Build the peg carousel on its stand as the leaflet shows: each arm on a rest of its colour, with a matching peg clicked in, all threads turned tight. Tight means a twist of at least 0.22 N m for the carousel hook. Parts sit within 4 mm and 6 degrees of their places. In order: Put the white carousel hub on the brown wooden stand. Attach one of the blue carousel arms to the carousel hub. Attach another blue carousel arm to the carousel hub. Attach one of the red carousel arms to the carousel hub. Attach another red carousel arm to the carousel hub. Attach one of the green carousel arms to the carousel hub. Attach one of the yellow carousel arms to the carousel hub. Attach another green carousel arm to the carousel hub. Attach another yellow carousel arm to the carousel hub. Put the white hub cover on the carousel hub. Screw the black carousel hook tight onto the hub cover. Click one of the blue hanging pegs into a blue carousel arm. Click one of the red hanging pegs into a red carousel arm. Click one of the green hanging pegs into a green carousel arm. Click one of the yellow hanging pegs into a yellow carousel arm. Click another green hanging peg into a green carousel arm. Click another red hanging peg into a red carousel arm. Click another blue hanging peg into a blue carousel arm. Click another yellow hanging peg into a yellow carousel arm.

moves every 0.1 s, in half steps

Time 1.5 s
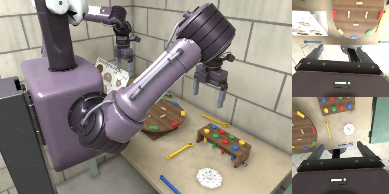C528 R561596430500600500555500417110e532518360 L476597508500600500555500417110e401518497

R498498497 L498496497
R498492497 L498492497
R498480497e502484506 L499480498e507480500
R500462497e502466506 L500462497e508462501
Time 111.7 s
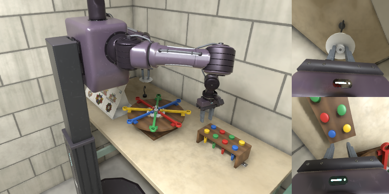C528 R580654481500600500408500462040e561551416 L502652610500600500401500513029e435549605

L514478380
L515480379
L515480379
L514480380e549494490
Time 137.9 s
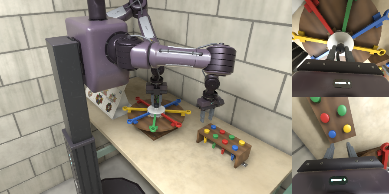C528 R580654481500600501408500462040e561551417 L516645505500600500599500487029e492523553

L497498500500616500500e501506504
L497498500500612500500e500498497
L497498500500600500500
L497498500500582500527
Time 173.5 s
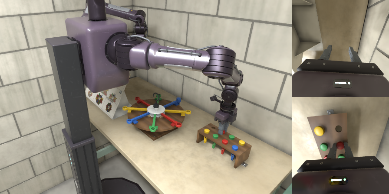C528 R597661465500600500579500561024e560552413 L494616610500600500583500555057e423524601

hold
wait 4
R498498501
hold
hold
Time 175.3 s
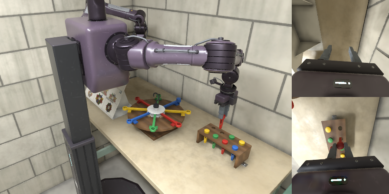C528 R593637468500600500579499561024e557544407 L494616610500600500583500555057e423524601

R412462562e507472524
R397476570e511470536
R395484569
R395488569e516484557
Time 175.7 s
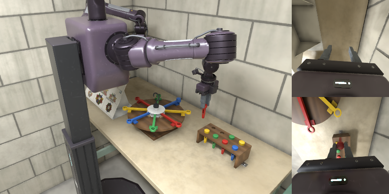C528 R573632482501600500579499561024e559539413 L494617610500600500583500555057e423524601

R395492569e515476570
R397492570e513480581
R395492569e510490588
R395492569e507496593
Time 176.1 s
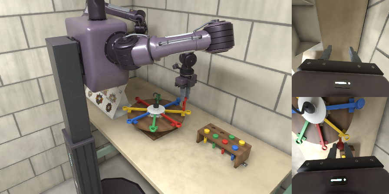C528 R550631498501600500579500561024e562535430 L494617610500600500583500555057e424524601

R395492569e496478603
R396492568e485474611
R396492568e479488610
R396492571e474502609
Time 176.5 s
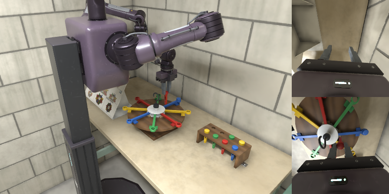C528 R527629514501600500579500561024e559531454 L494617610500600500583500555057e423524601

R396492568e464506609
R398494567e448492607
R398496567e438482600
R403498563e433498593
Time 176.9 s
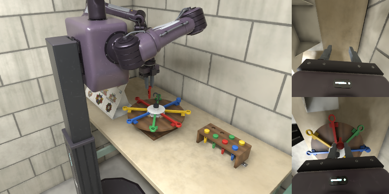C528 R505629529500600499579500561024e548529478 L494617610500600500583500555057e424524601

R411500558e440514579
R434508542e454518557
R461514525e468512535
R484512509e485512518
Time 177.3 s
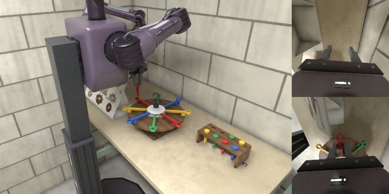C528 R490631539500600499579500561024e537532491 L494617610500600500583500555057e424524601

R496508501e497510507
Re500506503
R499500496
hold
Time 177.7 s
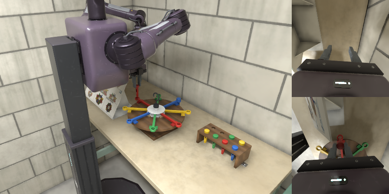C528 R489632540500600500579500561024e537533492 L494617610500600500584500555057e424524601

hold
hold
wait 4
R499498496
hold
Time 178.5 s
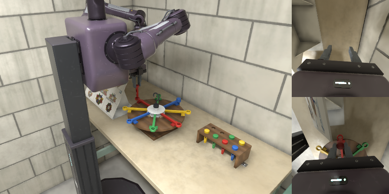C528 R489633540500600500579500561024e537533492 L494617610500600500583500555057e424524601

hold
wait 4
R501504494500496500500
R500514493500492500500
R498526494
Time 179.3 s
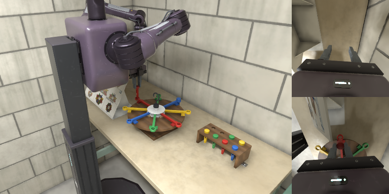C528 R489634539500600500577500564024e537534492 L494617610500600500583500555057e424524601

R498538497
R500554497
R500562497
R500550497e491526511
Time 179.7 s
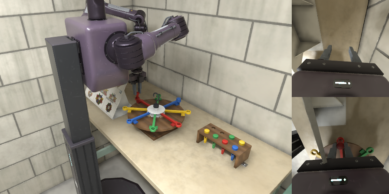C528 R489646539500600499577500564024e536541494 L494617610500600500583500555057e424524601

R499536498
R499526498503500500500
R499522496
R499520496
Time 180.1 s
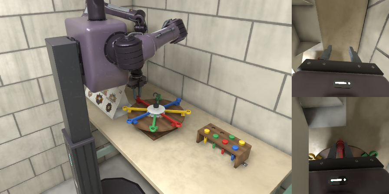C528 R489651539500600501577499564024e535544495 L494616610500600500584500555057e424524601

R499518496
R499508496
R499496496
R499488496
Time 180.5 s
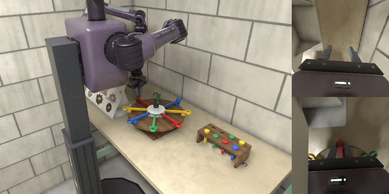C528 R489651539500600501577500564024e535544495 L494617610500600500583500555057e424525601

R499480496
hold
hold
hold
